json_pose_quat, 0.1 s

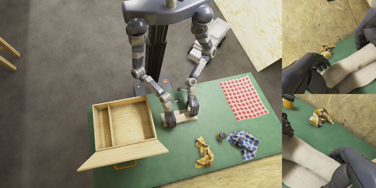R 560 -46 867, 6 15 -99, 100 2 6, 90, tips 15 -6 124, 21 99 125, 4 99 125, -12 100 122, -28 99 105. L 533 98 888, 46 -17 -87, -88 0 -47, 63, tips 15 -8 125, 21 -86 126, 4 -86 125, -12 -87 122, -28 -89 109. Base. Camera 774 -347 2060, -38 9 -92, 23 97 0
{"right": {"position": [0.560, -0.046, 0.867], "rotation": [0.033, -0.696, -0.713, -0.076], "gripper": 0.090, "thumb": [0.015, -0.006, 0.124], "index": [0.021, 0.099, 0.125], "middle": [0.004, 0.099, 0.125], "ring": [-0.012, 0.100, 0.122], "little": [-0.028, 0.099, 0.105]}, "left": {"position": [0.533, 0.098, 0.888], "rotation": [0.111, -0.669, 0.699, -0.229], "gripper": 0.063, "thumb": [0.015, -0.008, 0.125], "index": [0.021, -0.086, 0.126], "middle": [0.004, -0.086, 0.125], "ring": [-0.012, -0.087, 0.122], "little": [-0.028, -0.089, 0.109]}, "base": [0.000, 0.000, 0.000]}

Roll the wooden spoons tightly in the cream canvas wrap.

{"right": {"position": [0.559, -0.046, 0.863], "rotation": [0.030, -0.697, -0.712, -0.079], "gripper": 0.086, "thumb": [0.018, -0.002, 0.124]}, "left": {"position": [0.540, 0.098, 0.888], "rotation": [0.111, -0.669, 0.698, -0.229], "gripper": 0.064}}
